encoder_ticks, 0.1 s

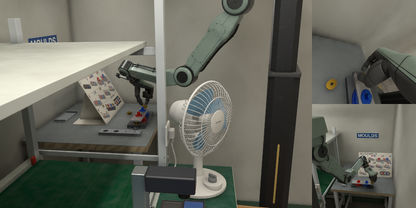R joints 8 30 69 -40 -110 101, 612 -207 873, 0 -5 -100, -48 -88 4, 2, tips 29 44 145, 24 77 150, 8 53 77, -14 51 68. Torso joints 697. Base. Camera -60 1437 1371, 33 -90 -27, -94 -33 -3
2136,2390,2837,1597,802,3194,2,29,44,145,24,77,150,8,53,77,-14,51,68,697,0,0,2048

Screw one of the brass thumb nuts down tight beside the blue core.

2134,2383,2839,1605,801,3185,34,5,13,147,21,83,149,8,51,86,-13,48,77,697,0,0,2049
